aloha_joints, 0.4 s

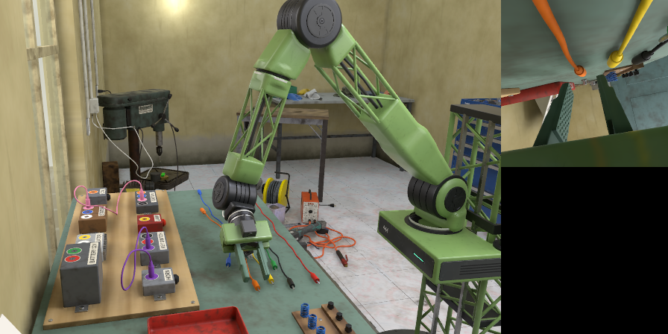R joints -12 41 121 86 59 21, 699 350 875, -8 86 -50, -99 -10 0, 35. Torso joints 550. Base. Camera 882 1216 1374, -18 -95 -27, -98 18 2
[-0.212, 0.718, 2.110, 1.500, 1.038, 0.358, 0.33, 0.550, 0.000, 0.000, 0.000]

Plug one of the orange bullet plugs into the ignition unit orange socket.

[-0.214, 0.744, 2.113, 1.519, 1.036, 0.325, 0.23, 0.550, 0.000, 0.000, 0.000]
